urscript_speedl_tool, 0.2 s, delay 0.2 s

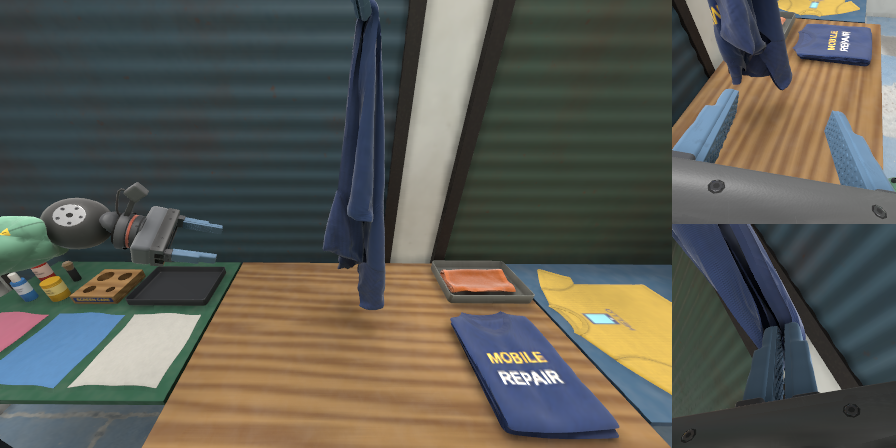R 49 -134 585, 29 60 74, -74 -35 58, 4. L -257 278 419, 89 37 28, 18 28 -94, 70. Base. Head 0 29. Camera 1533, 0 49 87, 100 0 0

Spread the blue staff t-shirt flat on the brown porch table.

speedl(in_tool([-0.002, 0.012, 0.006, 0.10, -0.05, 0.08]), a=5) # right
rq_move(255) # right
speedl(in_tool([-0.002, -0.002, 0.000, 0.00, 0.00, 0.00]), a=5) # left
rq_move(93) # left
set_base([0.000, 0.000, 0.00])
set_head([0.00, 0.00])
